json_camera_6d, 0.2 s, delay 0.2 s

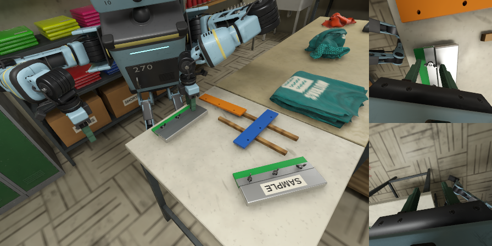R -345 40 676, 11 74 66, -68 -43 59, 55. L 30 -83 873, 10 74 67, 37 59 -72, 47. Base. Camera 566, -11 -74 -67
{"right": {"position": [-0.345, 0.040, 0.676], "rotation": [-0.725, 0.514, -0.459, -0.680, -0.431, 0.593], "gripper": 0.055}, "left": {"position": [0.030, -0.083, 0.873], "rotation": [0.924, -0.319, 0.213, 0.369, 0.593, -0.715], "gripper": 0.047}, "base": [0.000, 0.000, 0.000]}

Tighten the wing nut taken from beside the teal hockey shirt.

{"right": {"position": [-0.345, 0.041, 0.676], "rotation": [-0.725, 0.514, -0.459, -0.680, -0.431, 0.593], "gripper": 0.055}, "left": {"position": [0.030, -0.085, 0.872], "rotation": [0.322, -0.657, 0.682, 0.941, 0.142, -0.307], "gripper": 0.047}, "base": [0.000, 0.000, 0.000]}
